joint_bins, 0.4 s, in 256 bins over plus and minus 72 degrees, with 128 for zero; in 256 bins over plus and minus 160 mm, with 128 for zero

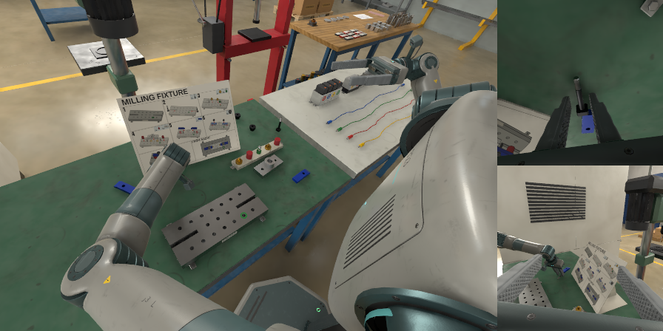R joints -34 36 77 121 -50 78 -39, 316 -514 1285, 77 63 -12, 61 -78 -15, 128. L joints 59 8 -85 75 -150 81 -91, 715 6 886, 47 15 -87, -30 95 0, 32. Torso joints 875. Camera 220 255 1603, 29 -60 -75, -84 -54 10

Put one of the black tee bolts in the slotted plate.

128 128 128 128 128 128 128 255 130 128 123 127 131 126 131 63 128
